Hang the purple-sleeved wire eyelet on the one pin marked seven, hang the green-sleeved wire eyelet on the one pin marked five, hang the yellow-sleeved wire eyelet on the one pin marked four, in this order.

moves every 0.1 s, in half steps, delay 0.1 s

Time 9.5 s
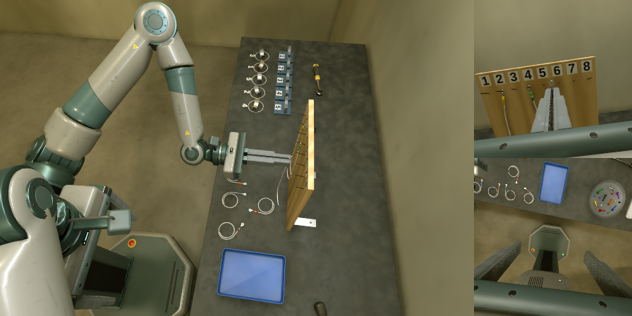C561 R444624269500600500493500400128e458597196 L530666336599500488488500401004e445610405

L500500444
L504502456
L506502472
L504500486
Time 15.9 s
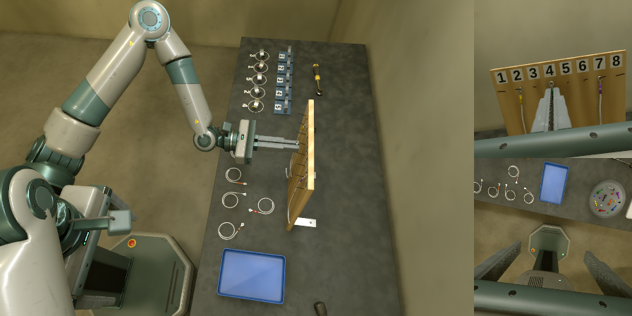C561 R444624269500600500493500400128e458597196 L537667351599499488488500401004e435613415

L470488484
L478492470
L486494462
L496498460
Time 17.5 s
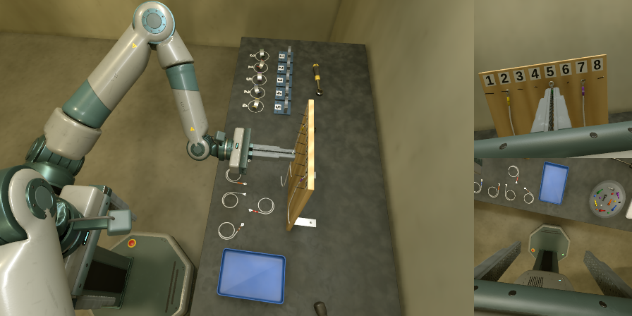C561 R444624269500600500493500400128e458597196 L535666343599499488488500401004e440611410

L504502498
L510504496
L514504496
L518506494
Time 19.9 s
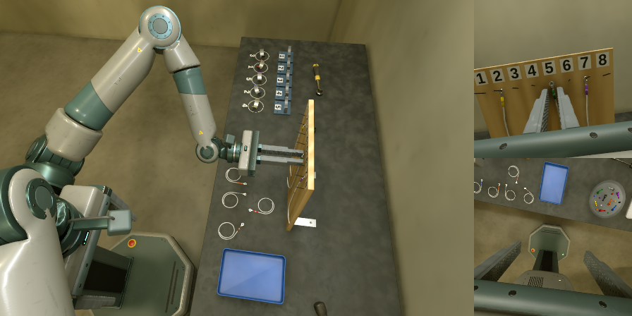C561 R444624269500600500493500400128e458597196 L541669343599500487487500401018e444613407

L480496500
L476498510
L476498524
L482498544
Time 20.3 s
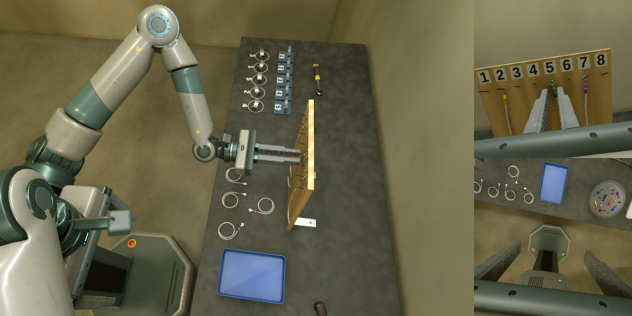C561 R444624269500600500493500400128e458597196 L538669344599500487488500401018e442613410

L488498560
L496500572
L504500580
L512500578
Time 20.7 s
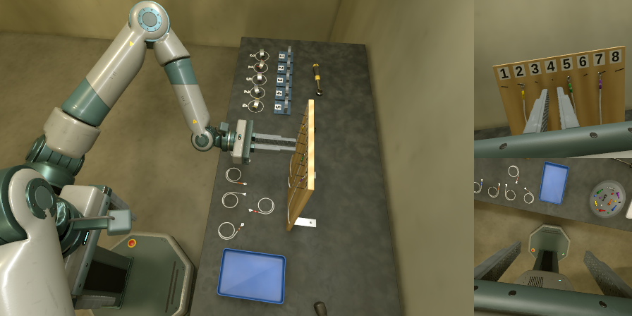C561 R444624269500600500493500400128e458597196 L537669356599500488488500401018e432616418

L516498572
L522498556
L524498540
L526498520
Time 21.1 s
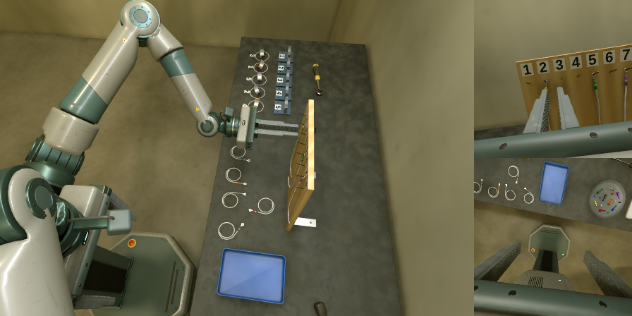C561 R444624269500600500493500400128e458597196 L541670367599499487487500401018e426619423

L524498506
L516498498
hold
L500496498
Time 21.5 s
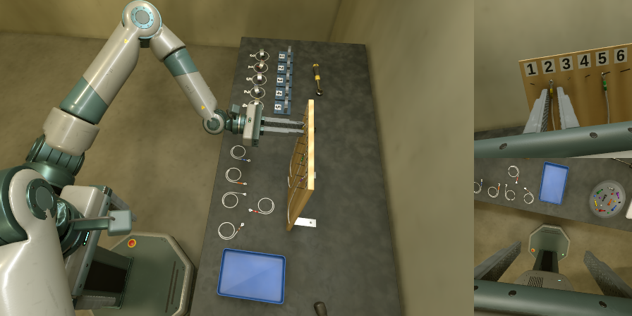C561 R444624269500600500493500400128e458597196 L544670368599500487487500401018e427619422

hold
hold
hold
L498496498500500500482
hold
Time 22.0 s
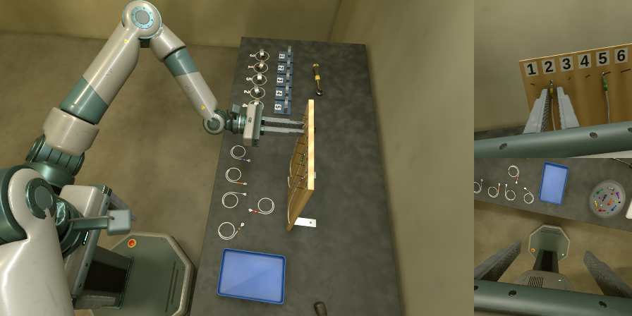C561 R444624269500600500493500400128e458597196 L544670368599500488488500401007e427618422

hold
hold
L496496498
L490492498
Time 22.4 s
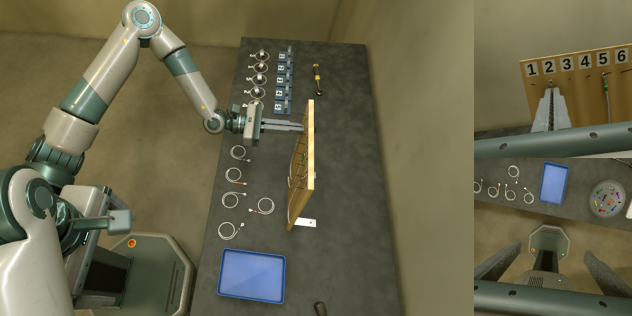C561 R444624269500600500493500400128e458597196 L544670368599500488488500401004e427618422

L482488500
L472486502
L466486502
L462484502
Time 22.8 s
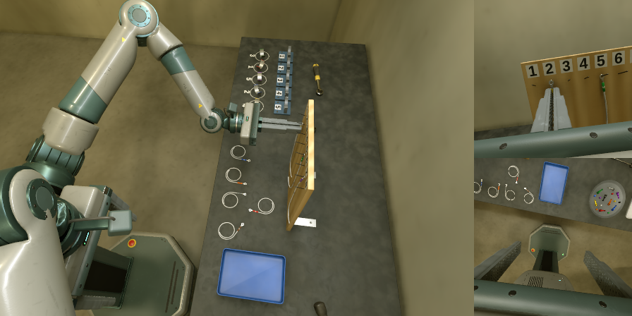C561 R444624269500600500493500400128e458597196 L541668368599500488488500401004e424618424

L464484496
L468488488
L472488474
L476492458
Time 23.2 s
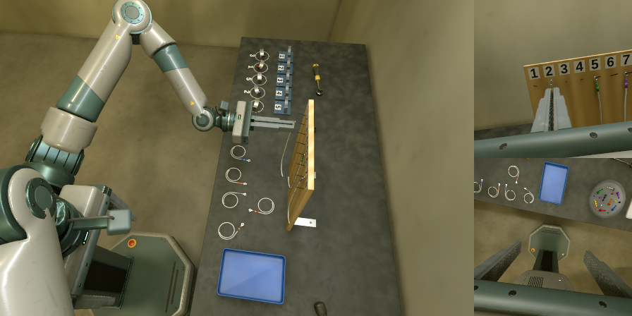C561 R444624269500600500493500400128e458597196 L535666367599500488488500401004e420618426

L482494444
L488496438
L494498438
L498500444
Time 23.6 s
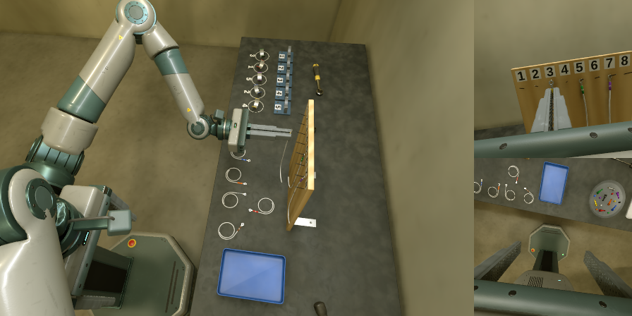C561 R444624269500600500493500400128e458597196 L533666358599500488488500401004e427615421

L504502456
L506502472
L504500484
hold
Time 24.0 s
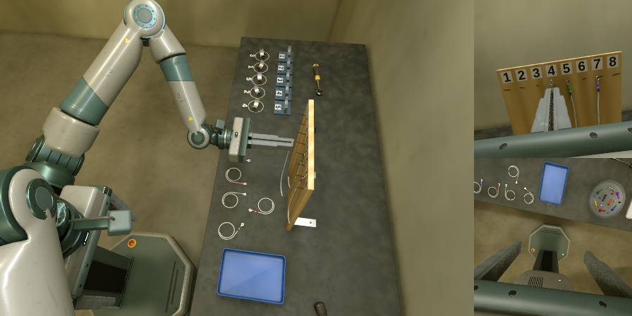C561 R444624269500600500493500400128e458597196 L535667352599500488488500401004e433613417

hold
hold
L498498498
hold
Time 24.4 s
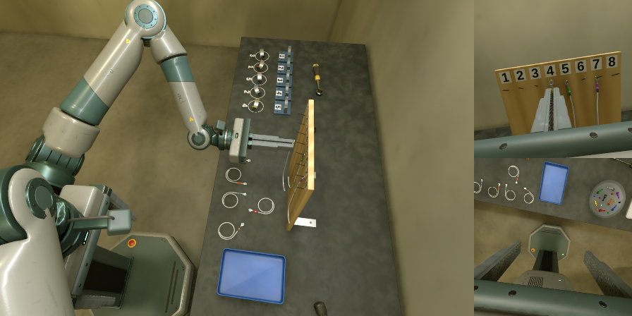C561 R444624269500600500493500400128e458597196 L535667352599500487487500401004e433613417

hold
L500498498
L504500498
L510502496
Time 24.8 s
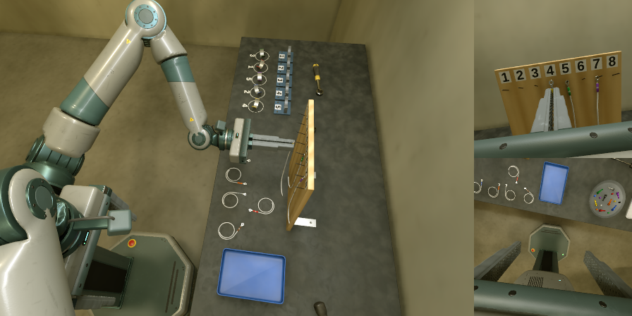C561 R444624269500600500493500400128e458597196 L535667352599500487487500401004e433613416

L514504496
L520508494
L526508494
L526508494
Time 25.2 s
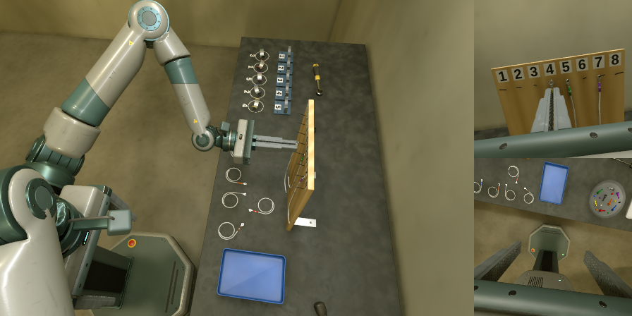C561 R444624269500600500493500400128e458597196 L539668351599500487487500401004e436614415

L520506494
L510502496
hold
L498498498
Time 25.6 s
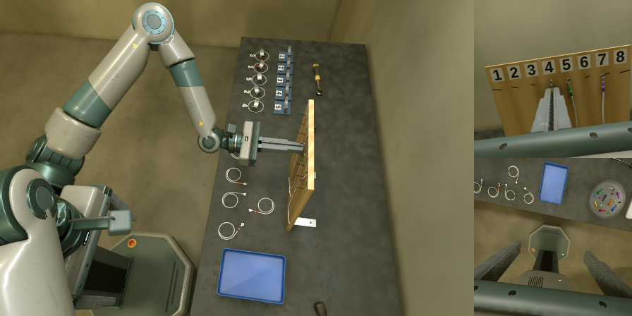C561 R444624269500600500493500400128e458597196 L542669351599500487487500401004e438614413

L498498498
hold
hold
hold
hold
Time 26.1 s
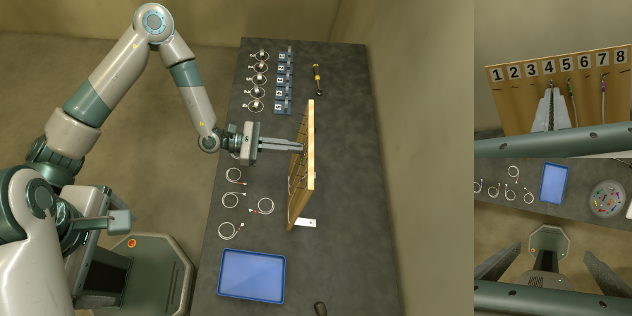C561 R444624269500600500493500400128e458597196 L542670351599500487487500401004e439614413

L498498498500500500514
hold
hold
hold
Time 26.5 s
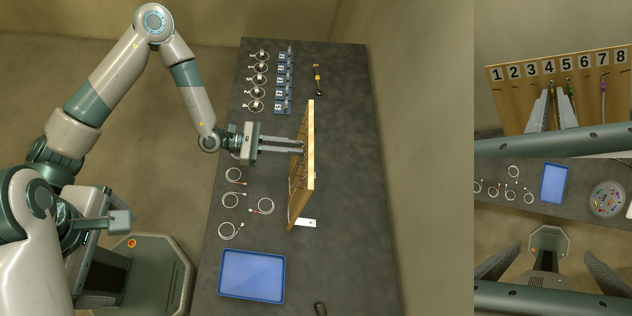C561 R444624269500600500493500400128e458597196 L542670351599500487487500401018e439614413

L496496498
L490496500
L480496500
L458496502
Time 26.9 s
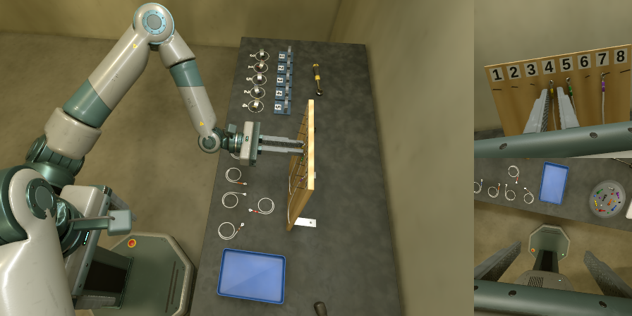C561 R444624269500600500493500400128e458597196 L541670351599500487487500401018e438614413

L436496506500500500527
L412496510
L398498511500500500540
L404498509500500498525
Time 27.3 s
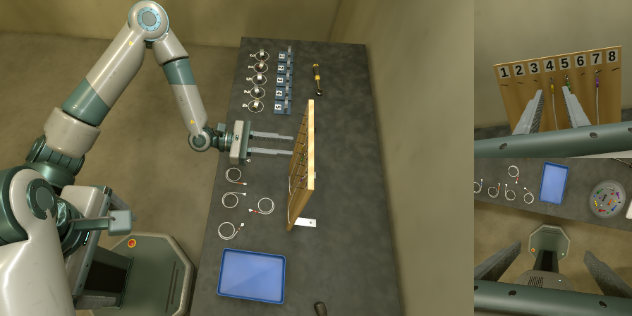C561 R444624269500600500493500400128e458597196 L530669352599500488488500401059e430616420

L420498508
L448498502
hold
hold
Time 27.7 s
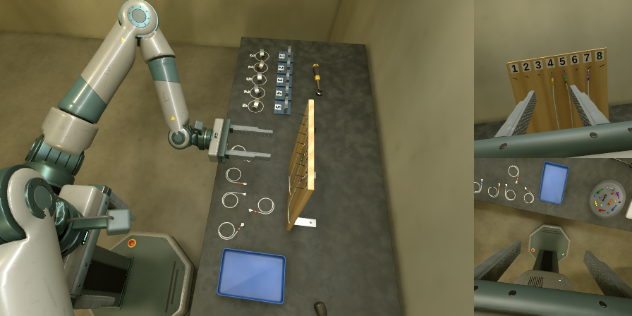C561 R444624269500600500493500400128e458597196 L518670354599500488488500401070e424619425

L496498498
hold
hold
hold
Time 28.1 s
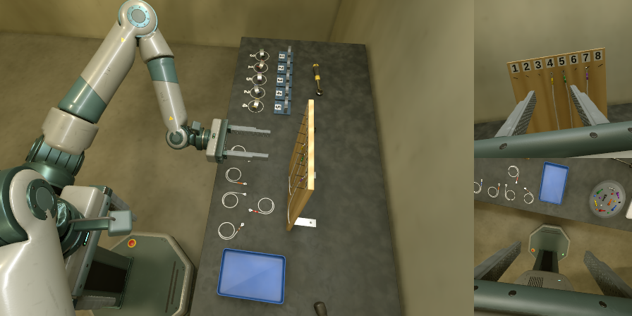C561 R444624269500600500493500400128e458597196 L518670354599500487487500401070e423619425

hold
hold
hold
hold
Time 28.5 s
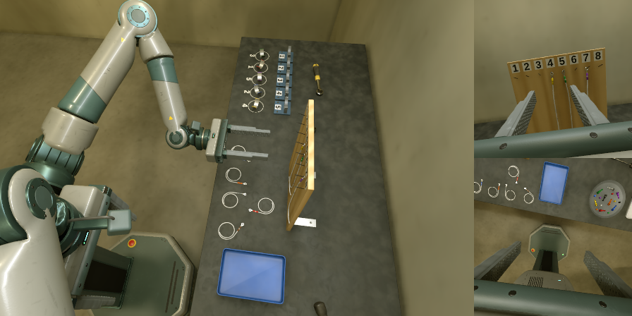C561 R444624269500600500493500400128e458597196 L518670354599499487487500401070e423619425

hold
hold
hold
hold
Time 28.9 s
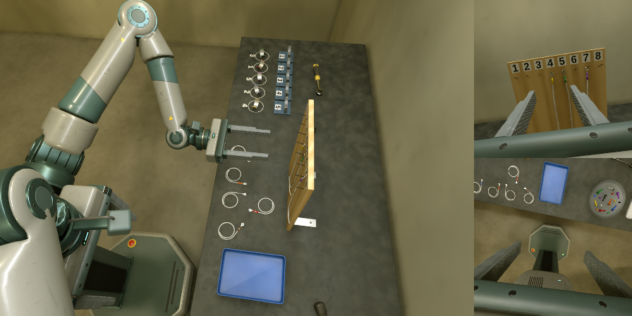C561 R444624269500600500493500400128e458597196 L518670354599499487487500401070e423619425

done
